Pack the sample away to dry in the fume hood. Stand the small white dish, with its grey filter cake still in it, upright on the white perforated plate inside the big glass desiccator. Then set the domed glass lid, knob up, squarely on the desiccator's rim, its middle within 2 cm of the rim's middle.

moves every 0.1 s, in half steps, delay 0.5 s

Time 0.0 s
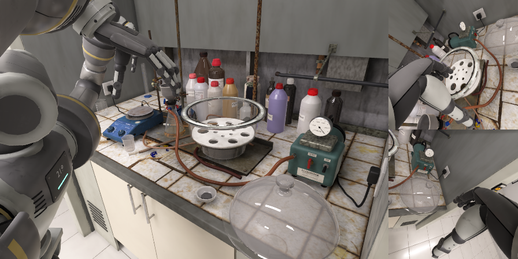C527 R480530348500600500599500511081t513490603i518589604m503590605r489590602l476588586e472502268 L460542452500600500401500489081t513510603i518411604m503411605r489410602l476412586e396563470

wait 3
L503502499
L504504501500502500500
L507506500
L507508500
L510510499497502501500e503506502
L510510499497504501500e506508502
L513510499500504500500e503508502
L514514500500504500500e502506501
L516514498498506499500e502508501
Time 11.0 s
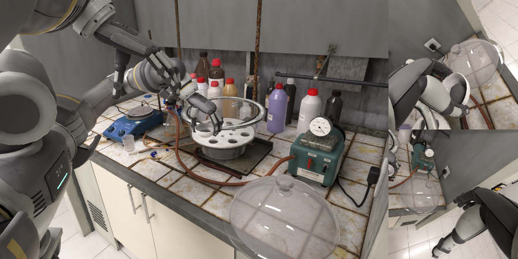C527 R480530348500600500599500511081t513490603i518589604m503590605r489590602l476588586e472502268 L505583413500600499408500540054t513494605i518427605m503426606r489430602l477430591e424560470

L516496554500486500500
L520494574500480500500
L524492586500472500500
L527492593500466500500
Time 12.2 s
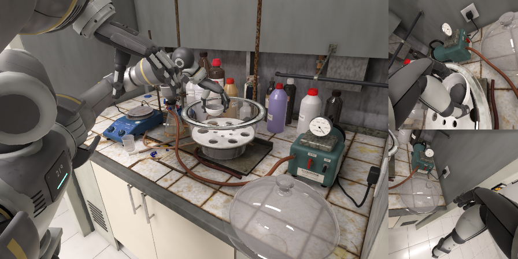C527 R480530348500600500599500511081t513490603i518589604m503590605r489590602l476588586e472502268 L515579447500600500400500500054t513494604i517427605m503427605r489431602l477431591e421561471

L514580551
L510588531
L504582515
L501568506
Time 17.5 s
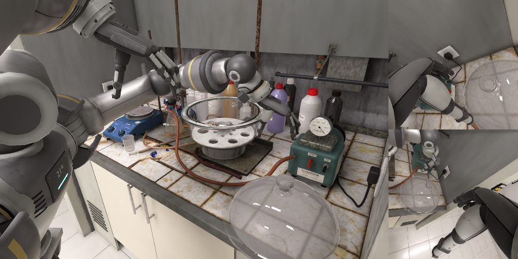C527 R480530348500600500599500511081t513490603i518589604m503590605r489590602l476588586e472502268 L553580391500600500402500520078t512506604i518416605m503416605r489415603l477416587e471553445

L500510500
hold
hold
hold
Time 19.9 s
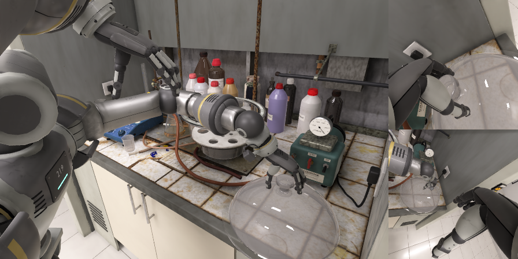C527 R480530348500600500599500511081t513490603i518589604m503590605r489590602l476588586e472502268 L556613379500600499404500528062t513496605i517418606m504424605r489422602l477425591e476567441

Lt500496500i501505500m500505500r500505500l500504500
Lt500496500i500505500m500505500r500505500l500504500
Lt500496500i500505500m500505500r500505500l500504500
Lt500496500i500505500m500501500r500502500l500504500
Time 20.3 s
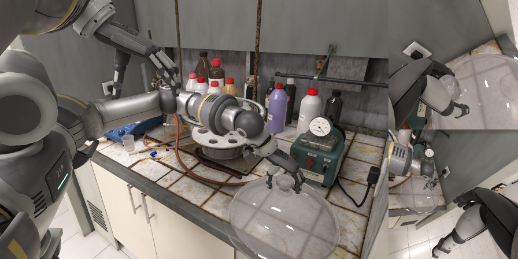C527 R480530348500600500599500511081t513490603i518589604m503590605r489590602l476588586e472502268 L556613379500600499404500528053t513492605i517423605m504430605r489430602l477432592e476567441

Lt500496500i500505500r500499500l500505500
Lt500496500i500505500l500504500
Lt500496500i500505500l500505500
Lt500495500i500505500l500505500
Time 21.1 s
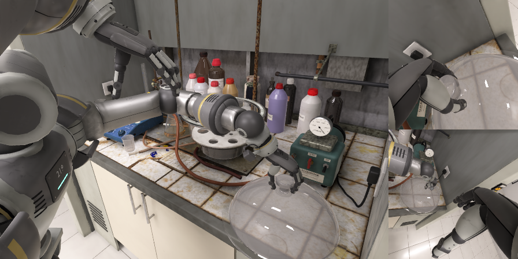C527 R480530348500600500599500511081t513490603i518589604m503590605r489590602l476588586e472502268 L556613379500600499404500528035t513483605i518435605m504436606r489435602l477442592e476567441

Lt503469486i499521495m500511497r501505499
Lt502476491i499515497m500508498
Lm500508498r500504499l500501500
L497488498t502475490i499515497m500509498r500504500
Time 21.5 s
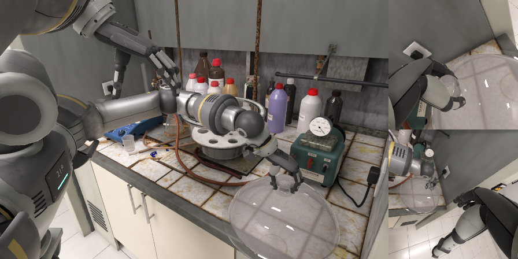C527 R480530348500600500599500511081t513490603i518589604m503590605r489590602l476588586e472502268 L556613379500600499404500528031t513479605i518435605m504436606r489434602l476444592e476567441

L491482492t503471487i499517495m500510497
L478478478t503468484i499519494m500512496r500505499
L464470464r501506499
L456458451t504469485i499517496r501507499l502501500
L457442449t504468484m501510497r501505499l501500500
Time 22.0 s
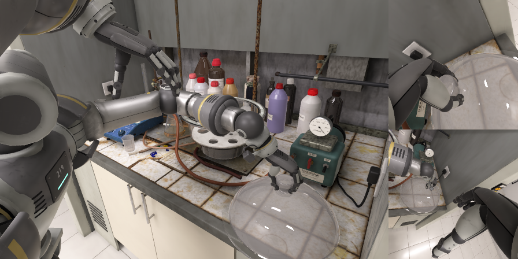C527 R480530348500600500599500511081t513490603i518589604m503590605r489590602l476588586e472502268 L556613379500600499404500528023t514475603i518440605m503438605r490437601l476441592e476568441

L472402467
L489384491e501448496
L499382509e494446501
L497392519e491452506
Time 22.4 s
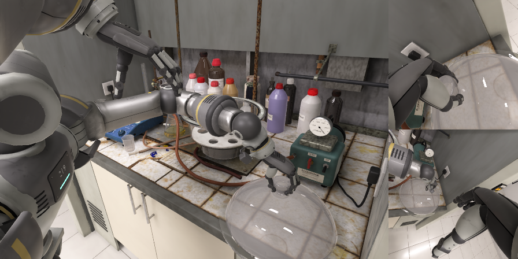C527 R481530348500600500599500511081t513490603i518589604m503590605r489590602l476588586e472502268 L552613376498600500404499527022t513474603i518442604m502438605r489437602l475442592e476567441

L495394526e487454508
L491396528e484456509
L490396529e482458509
L490398532e482460509
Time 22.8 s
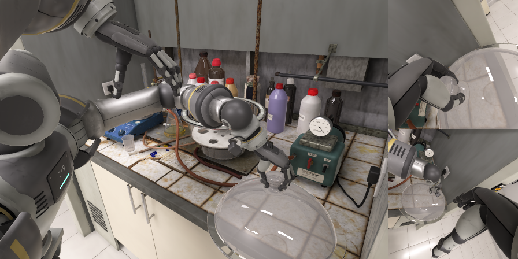C527 R481530348500600500599500511081t513490603i518589604m503590605r489590602l476588586e472501268 L546598369499600499404499528021t516474603i518442604m503438605r489437603l476441592e477561440

L492404533e484464506
L492410530e485466504
L491420525e486470503
L492432519e487472501
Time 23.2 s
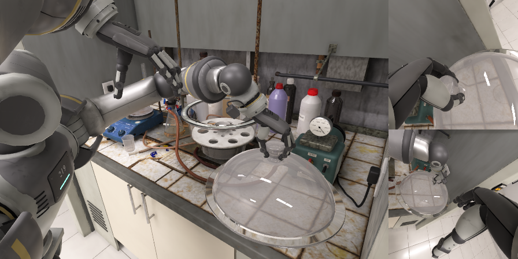C527 R481530348500600500599500511081t513490603i518589604m503590605r489590602l476588586e472502268 L545579374499600499404499528022t516474603i519441605m503438605r489437602l476441592e474552442

L494448513e494482498
L496460507e496488499
Le496490499
hold
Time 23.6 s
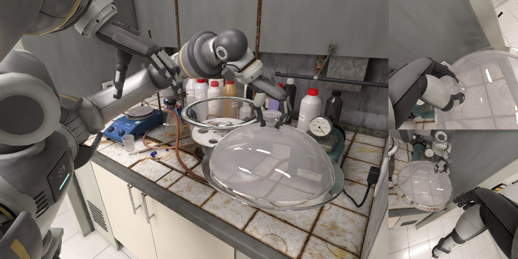C527 R481530348500600500599500511081t513490603i518589604m503590605r489590602l476588586e472502268 L543562382499600499404499528021t516474603i519441605m503438605r489437602l476441592e471545443

L496480499
L496480499502500497500
hold
hold
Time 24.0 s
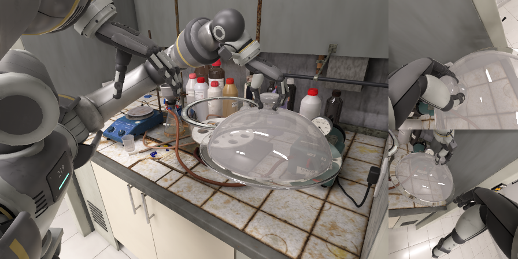C527 R481530348500600500599500511081t513490603i518589604m503590605r489590602l476588586e472502268 L543554385499600499404499528021t516474603i519441605m503438605r489437602l476441592e470542443

hold
hold
L494480498
L492480497
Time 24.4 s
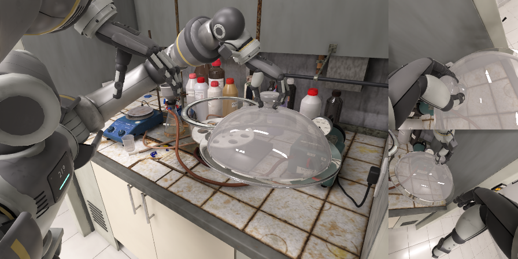C527 R481530348500600500599500511081t513490603i518589604m503590605r489590602l476588586e472502268 L543553385499600499404500528021t516474603i519441605m503438605r489437602l476441592e469542443

L492480497
hold
hold
L496482499
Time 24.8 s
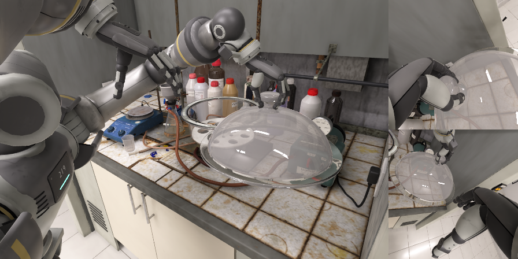C527 R481530348500600500599500511081t513490603i518589604m503590605r489590602l476588586e472502268 L543554385500600500404500528021t516474603i519441605m503438605r489437602l476441592e469542443

L494482508
L491482521501498498500
L488482535501496498500
L485482548501496498500e471500526
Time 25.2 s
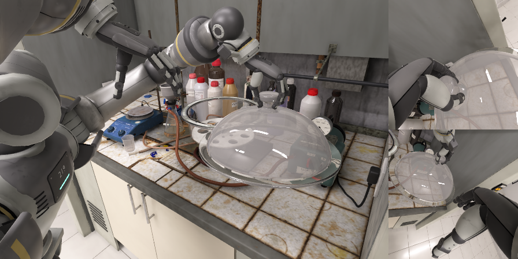C527 R481530348500600500599500511081t513490603i518589604m503590605r489590602l476588586e472502268 L542553385499600500404500528021t516474603i519441605m503438605r489437602l476441592e469542444

L482482563501494498500e464504532
L479480575501490498500e461506534
L478482586501488498500e453508538
L476480593501486498500e448506538
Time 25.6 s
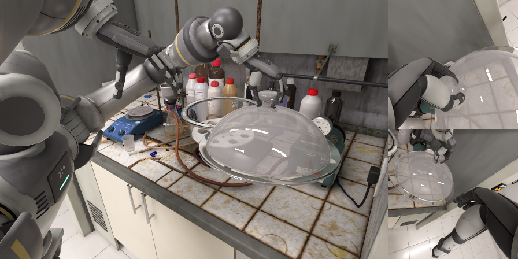C527 R481530348500600500599500511081t513490603i518589604m503590605r489590602l476588586e472502268 L542553387499600500404500527021t516474603i519441605m503438605r489437602l476441592e468542445

L477480595501484498500e448508535
L475480594501484498500e454510529
L475480594501484498500e453510527
L477480595501484498500e456508523
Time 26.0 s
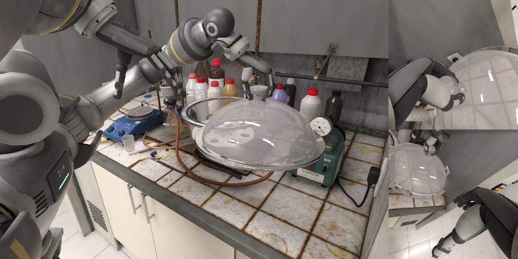C527 R481530348500600500599500511081t513490603i518589604m503590605r489590602l476588586e472502268 L539553401499600500402499522021t516474603i519442605m503438605r489437602l476441592e461544452

L477480595501484498500e458508520
L476482593503484499500e469500513
L476480593503486499500e473500511
L475480591501488498500e474500509
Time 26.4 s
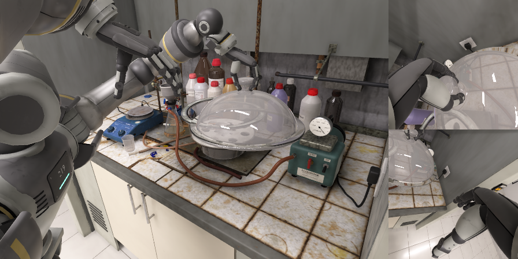C527 R481530348500600500599500511081t513490603i518589604m503590605r489590602l476588586e472502268 L534553423500600499401500511021t516474603i519441605m503438605r489437602l476441592e451547459

L477480588501488498500
L480480580501490498500
L480486569
L484492557501498498500
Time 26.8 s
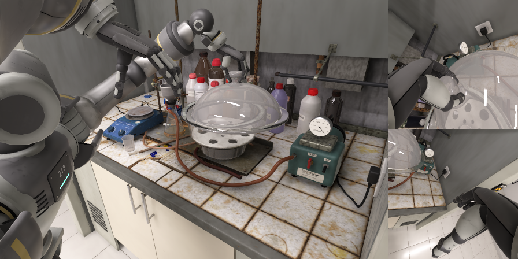C527 R481530348500600500599500511081t513490603i518589604m503590605r489590602l476588586e472502268 L530553445500600500400500498021t516474603i519441605m503438605r489437602l476441592e442549464

L488502540
L491508525
L493510510
L496506502
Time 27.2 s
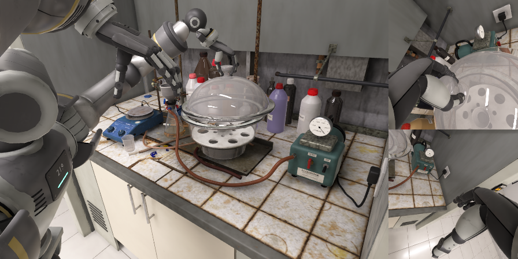C527 R481530348500600500599500511081t513490603i518589604m503590605r489590602l476588586e472501268 L525553465500600499401499489021t516474603i519441605m503438605r489437602l476441592e436550466

L497500498
L495498497
L495498497
L497496498
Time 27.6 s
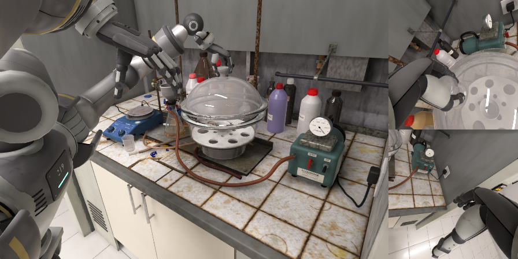C527 R481530348500600500599500511081t513490603i518589604m503590605r489590602l476588586e472501268 L523557476500600499401500488021t516474603i519441605m503438605r489437602l476441592e433553468

L497492498
hold
hold
L498498496t501475489i499513496m501508498r501504499l501501500
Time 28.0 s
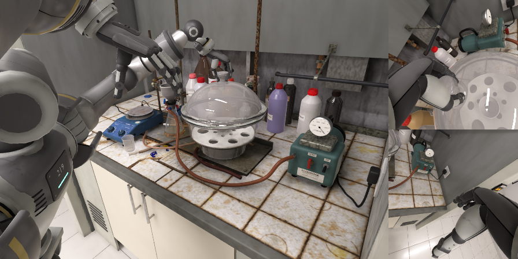C527 R481530348500600500599500511081t513490603i518589604m503590605r489590602l476588586e472501268 L523562477500600499401500488021t516474603i519441605m503438605r489437602l476441592e431555468

Lt500491497i499505499m500503499r500501500l500501500
Lt500501500i500499500m500499500r500499500l500499500
hold
L497498498t501500500i500499500m500499500r500499500l500498500
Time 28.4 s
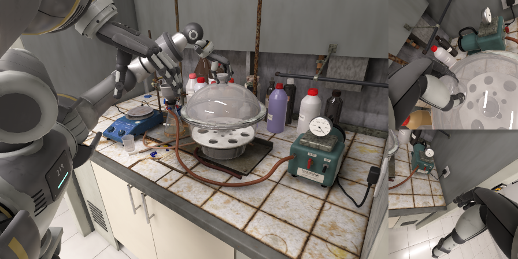C527 R481530348500600500599500511081t513490603i518589604m503590605r489590602l476588586e472501268 L523563477500600500401500488021t516474603i519441605m503438605r489437602l476441592e430555469

Lt501500500m500499500r500499500l500498500
Lt500502500i500498500m500497500r500497500l500496500
Lt499509500i500494500m500493500r501493500l501492500
Lt498514501i499489500m501490500r501489500l501489500
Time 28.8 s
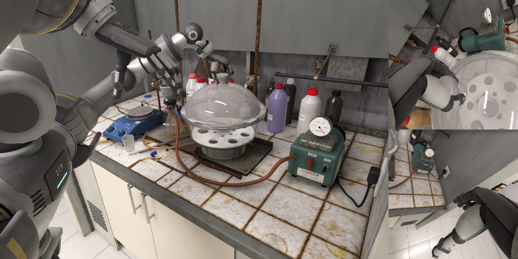C527 R481530348500600500599500511081t513490603i518589604m503590605r489590602l476588586e472501268 L523563477501600500401501488025t516476603i519440605m503437605r488436602l476441592e430555469

Lt497515501i499488500m501489500r501489500l501489499
Lt498514500i499489500m500490500r500490500l501492499
Lt498511500i500492500m500492500r500493500l501494498
Lt499507500i500497500m500496500r500497500l500496499
Lm500499500r501500500l500497499
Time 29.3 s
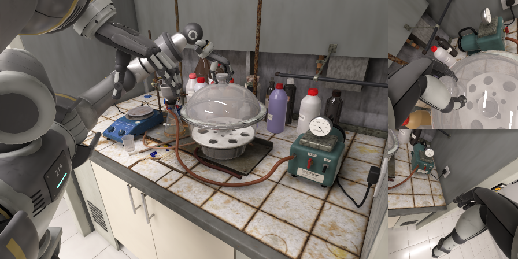C527 R480530348500600500599500511081t513490603i518589604m503590605r489590602l476588586e472501268 L523563476500600500401500488036t516481604i519435605m503432605r489430602l476434592e430555469

L500496500m500502500r500502500
L500488500r500503500
L500478500r500502500
L498464499
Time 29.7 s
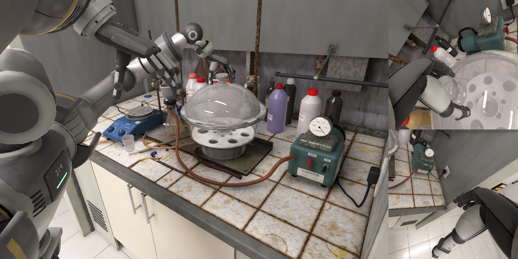C527 R481530348500600500599500511081t513490603i518589604m503590605r489590602l476588586e472501268 L523563477500600500401500488065t513498604i518421605m503419605r489418602l477423591e430555469

L496450499
L479436491e505472496
L461434479
L436454469
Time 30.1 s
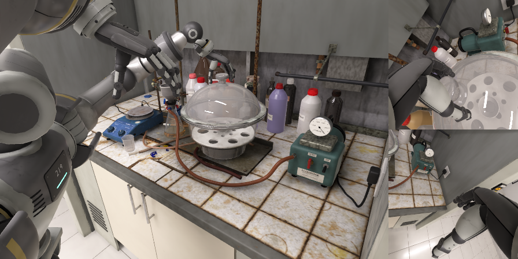C527 R480530348500600500599500511081t513490603i518589604m503590605r489590602l476588586e472501268 L523562477500600500401500488067t513500604i518422605m503421605r489420602l477420590e431555468

L420478461
L414490459
L421494459
L434494465
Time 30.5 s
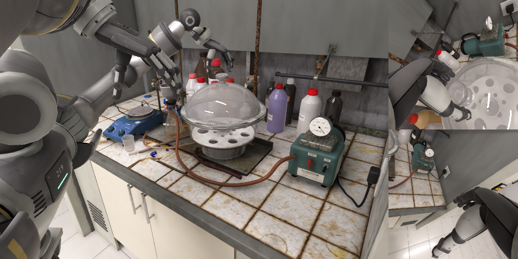C527 R481530348500600500599500511081t513490603i518589604m503590605r489590602l476588586e472502268 L520550475500600500401500488066t513500604i518422605m503421605r490421602l477420590e433551467

L446494473
L462496482
L477498487
L490500493
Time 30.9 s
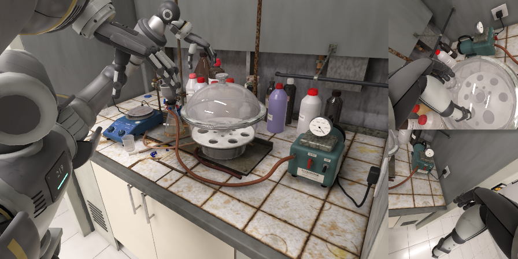C527 R480530348500600500599500511081t513490603i518589604m503590605r489590602l476588586e472502268 L503546467501600500401501488066t513500604i518422605m503421605r490421602l477420590e423553470

hold
hold
hold
hold
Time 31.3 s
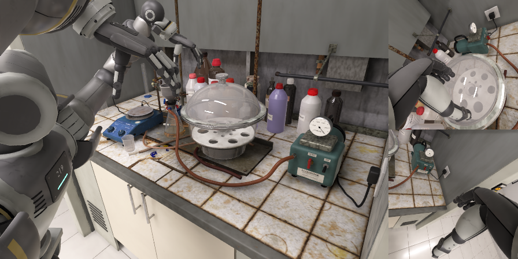C527 R480530348500600500599500511081t513490603i518589604m503590605r489590602l476588586e472502268 L492545461501600500401501488066t513500604i518422605m503421605r490421602l477420590e415556471

L502500501
L504502501
L504502501
L502500501
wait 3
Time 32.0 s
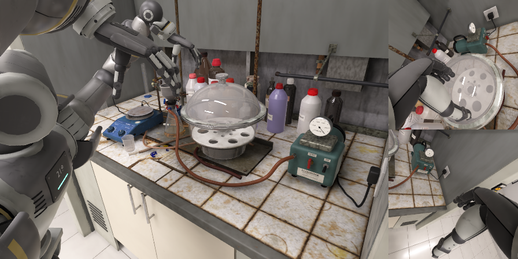C527 R480530348500600500599500511081t513490603i518589604m503590605r489590602l476588586e472502268 L492545461500600500401500488066t513500604i518422605m503421605r490421602l477420590e414556471

hold
hold
hold
hold
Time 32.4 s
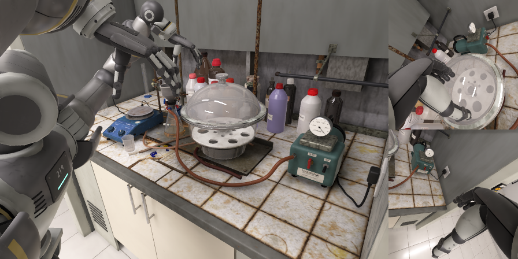C527 R480530348500600500599500511081t513490603i518589604m503590605r489590602l476588586e472502268 L492545461500600500401500488066t513500604i518422605m503421605r490421602l477420590e414556471

hold
hold
hold
hold
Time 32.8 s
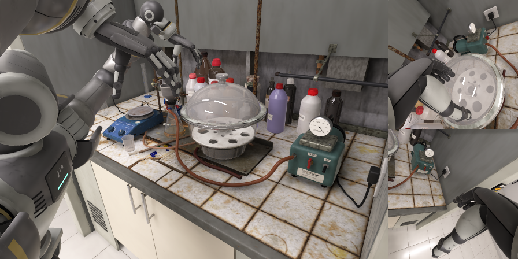C527 R480530348500600500599500511081t513490603i518589604m503590605r489590602l476588586e472502268 L492545461500600500401500488066t513500604i518422605m503421605r490421602l477420590e414556471

hold
hold
hold
hold
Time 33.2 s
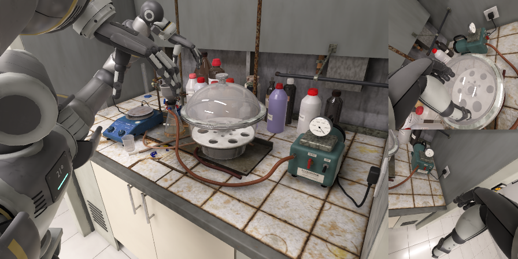C527 R480530348500600500599500511081t513490603i518589604m503590605r489590602l476588586e472502268 L492545461500600500401500488066t513500604i518422605m503421605r490421602l477420590e414556471

done
